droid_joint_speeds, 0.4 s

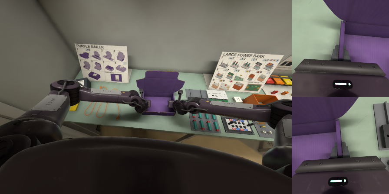R joints 67 48 -113 104 -17 -47 116, 504 -167 23, 60 3 -80, 5 -100 -1, 10. L joints 61 28 -104 97 -38 -60 139, 489 62 22, 60 3 -80, 6 -100 0, 10. Torso joints 821. Base. Head 6 58. Camera 120 6 697, 52 5 -85, 10 -100 0

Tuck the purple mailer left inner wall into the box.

[-0.03, -0.03, -0.03, -0.05, 0.09, 0.00, -0.06, 0.86, 0.00, 0.00, 0.01, -0.01, -0.01, 0.01, 0.00, 0.93, -0.002, 0.000, 0.000, 0.000, 0.00, 0.00]
